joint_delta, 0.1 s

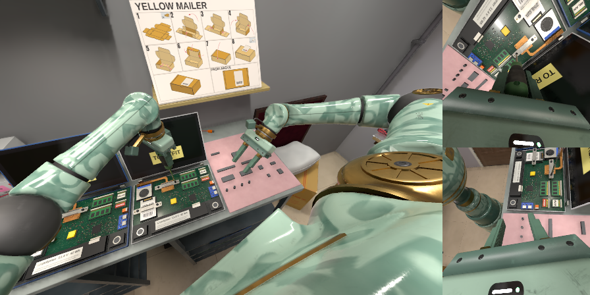R joints 59 88 -77 116 -71 65 80, 332 -295 164, 0 71 -71, 100 -1 0, 49. L joints 78 -11 -70 55 106 -122 -148, 500 -84 174, -1 -2 -100, 95 33 -1, 33. Torso joints 399. Base. Head -36 46. Camera 111 -47 587, 56 -41 -72, -59 -81 0

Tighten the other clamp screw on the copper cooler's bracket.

R500499500499500501500500 L501500500501499500498490 B500500500 E501500
